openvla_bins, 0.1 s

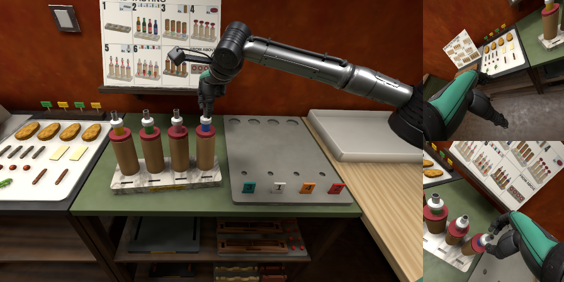R -13 -89 578, -8 77 63, -21 -63 75, 29, tips 15 24 124, 25 67 126, 6 68 126, -10 43 56, -22 42 51. L -496 133 280, -4 78 62, 37 59 -72, 96, tips 15 12 123, 21 -106 124, 4 -106 125, -13 -107 122, -28 -104 102. Base. Head -22 33. Camera 537, 4 -78 -62

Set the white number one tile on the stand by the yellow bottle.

128 124 125 128 128 128 124 128 126 128 128 130 128 128 131 128 128 128 130 127 128 129 128 128 128 128 128 128 255 128 128 128 128 128 128 128 128 128 128 128 128 128 128 128 128 128 128 128 128
